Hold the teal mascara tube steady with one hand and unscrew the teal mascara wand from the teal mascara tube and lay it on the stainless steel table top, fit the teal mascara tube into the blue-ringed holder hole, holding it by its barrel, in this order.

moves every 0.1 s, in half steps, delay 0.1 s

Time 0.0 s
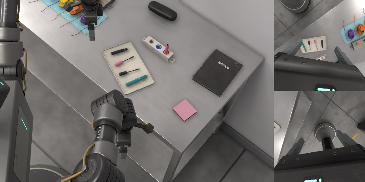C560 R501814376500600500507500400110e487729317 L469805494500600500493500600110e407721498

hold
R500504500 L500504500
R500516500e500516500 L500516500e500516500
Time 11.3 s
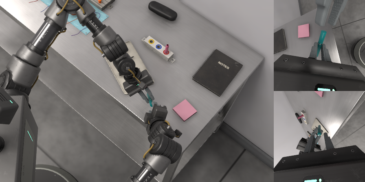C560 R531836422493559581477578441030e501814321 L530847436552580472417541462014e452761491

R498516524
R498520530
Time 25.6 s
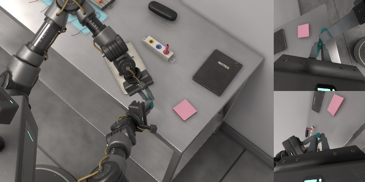C560 R529841428550543575517580443014e492770326 L530847436552581472417541463014e452761491

R505452437501500502500
R507452434500502506500 L498500501
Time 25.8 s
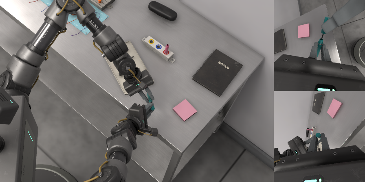C560 R530837422550543575517580443014e493767321 L530847436552581472417541463014e452761491

R509470452505508520500 L501498508497494497500
R511494477509514533500 L503498520493486492500
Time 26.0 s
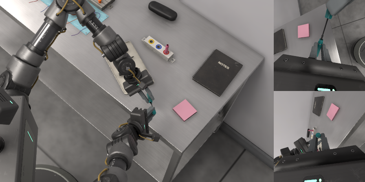C560 R531832415550544575514581443014e492762314 L530847436552581472417541462014e452761491

R511516502515518548500 L507496538487476486500
R512528517517522555500 L511494556481464481500
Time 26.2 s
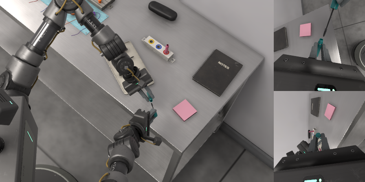C560 R532832414548548574499584446014e493762311 L530847438556578473421542456014e450762493

R512534521519524559500 L512492572476454474500
R510534522517524560500 L512490576475450471500
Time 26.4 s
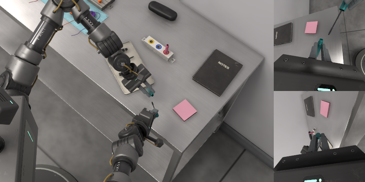C560 R533835416543553573477585452014e495766310 L531846444566572476431544442014e446766498

R510534522517524560500 L511488581472446469500e447566555
R510534524519524559500 L511488585472446469500e453566546
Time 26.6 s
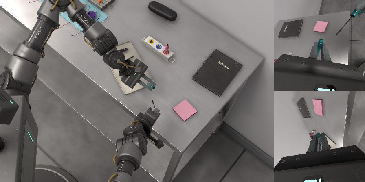C560 R534838417539556573461582458014e497771311 L532845450574564481443545431014e441772503

R512534523519524559500 L511490585472446469500e460562537
R510532522519524559500 L511490585472446469500e468556528
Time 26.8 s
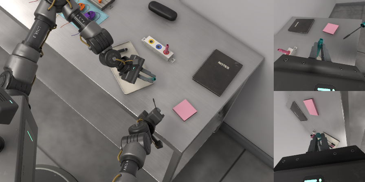C560 R535842421532560573436571470014e499776312 L533844461585552493468541415014e435778508

R510530522519524561500 L509490586472446469500e479542518
R510530522519524559500 L506488585473446471500e494520506
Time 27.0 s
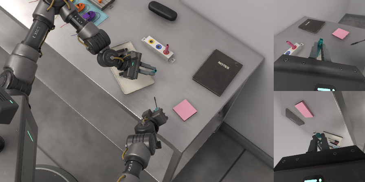C560 R536846423525562575420556480014e500782313 L535843470590542505489534407014e432784511

R510532524519524559500 L505490587473446471500e509502497
R510532524519524559500 L505490587472446469500e522494490
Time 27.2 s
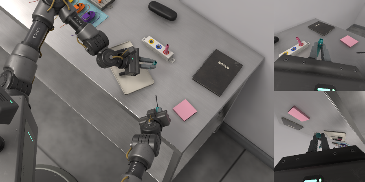C560 R537849425518562577408539490014e501789315 L535842479592534519510525404014e431787512

R510534522517522554500 L502492580476450473500e526492489
R508538523513518544500 L500494568479458476500e529490486
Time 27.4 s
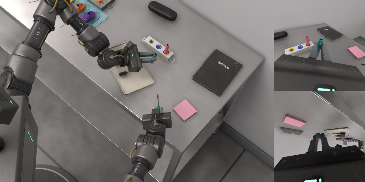C560 R538852428511560579402519500014e502796317 L535841488590527533530514406014e432786512

R505548521510512528500 L500494549485468482500e525488487
R503552516505508513500 L500496532492480488500e521492488
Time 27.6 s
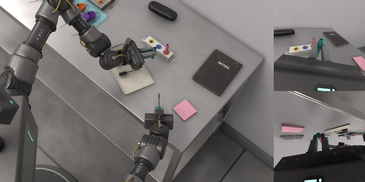C560 R539856430507558581400504506014e502802319 L535840495587523543544504410014e435785510

R501546510 L501498515496490495500e511496494
R502530506
